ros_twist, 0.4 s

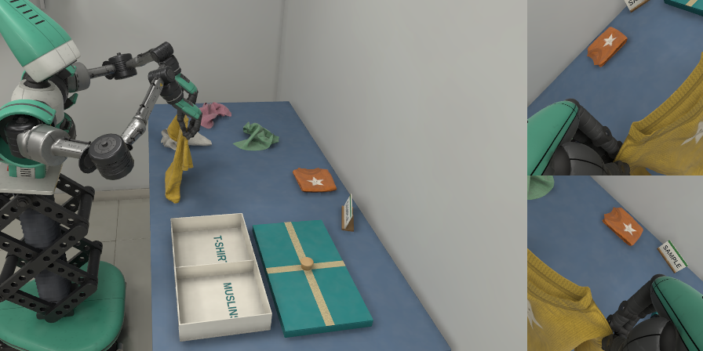R 506 -82 277, -14 1 -99, 98 12 -14, 0, tips 15 42 124, 23 53 127, 7 45 122, -13 47 122, -27 49 109. L 509 112 273, -16 0 -99, -97 16 15, 0, tips 15 -40 125, 22 -51 126, 5 -48 126, -12 -47 122, -28 -49 109. Base. Camera 428 -1508 990, 21 83 -52, 98 -20 7

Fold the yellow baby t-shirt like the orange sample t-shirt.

right_twist: {linear: {x: 0.066, y: -0.002, z: -0.068}, angular: {x: 0.00, y: 0.07, z: 0.00}}
right_gripper: {position: 0.000}
right_thumb: {thumb_x: 0.000, thumb_y: 0.000, thumb_z: 0.000}
right_index: {index_x: 0.000, index_y: 0.000, index_z: 0.000}
right_middle: {middle_x: 0.000, middle_y: 0.000, middle_z: 0.000}
right_ring: {ring_x: 0.000, ring_y: 0.000, ring_z: 0.000}
right_little: {little_x: 0.000, little_y: 0.000, little_z: 0.000}
left_twist: {linear: {x: 0.064, y: -0.003, z: -0.067}, angular: {x: -0.01, y: 0.05, z: 0.00}}
left_gripper: {position: 0.000}
left_thumb: {thumb_x: 0.000, thumb_y: 0.000, thumb_z: 0.000}
left_index: {index_x: 0.000, index_y: 0.000, index_z: 0.000}
left_middle: {middle_x: 0.000, middle_y: 0.000, middle_z: 0.000}
left_ring: {ring_x: 0.000, ring_y: 0.000, ring_z: 0.000}
left_little: {little_x: 0.000, little_y: 0.000, little_z: 0.000}
cmd_vel: {linear: {x: 0.000, y: 0.000}, angular: {z: 0.000}}
